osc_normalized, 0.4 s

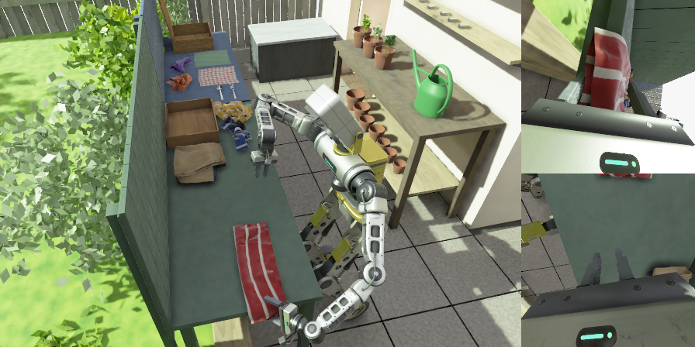R 355 -174 975, 18 0 -98, 98 0 18, 26. L 530 354 791, 50 -83 -26, -5 -33 94, 74. Base. Camera 777 1028 2112, -25 -71 -66, -94 35 -3

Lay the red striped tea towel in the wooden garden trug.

[0.000, 0.000, 0.000, 0.000, 0.000, 0.000, 0.52, 0.009, 0.049, 0.033, 0.000, 0.000, 0.000, -0.20, 0.000, 0.000, 0.000]
